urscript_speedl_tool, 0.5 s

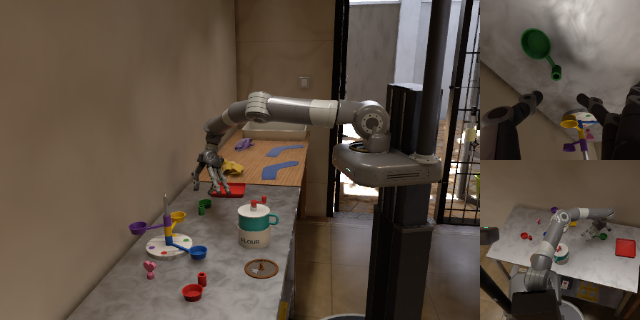R -182 674 1732, -22 93 -28, 77 -1 -64, 64, tips 0 -45 176, 30 123 158, 0 42 178, -30 120 161. Base. Camera 802, -1 30 95, 100 2 0

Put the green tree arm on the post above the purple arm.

speedl(in_tool([0.047, -0.022, 0.074, -0.04, 0.00, -0.10]), a=5)
rq_move(147)
set_thumb([0.000, 0.000, 0.000])
set_index([0.000, 0.002, -0.002])
set_middle([0.000, 0.000, 0.000])
set_ring([0.000, 0.000, 0.000])
set_base([0.000, 0.000, 0.000])
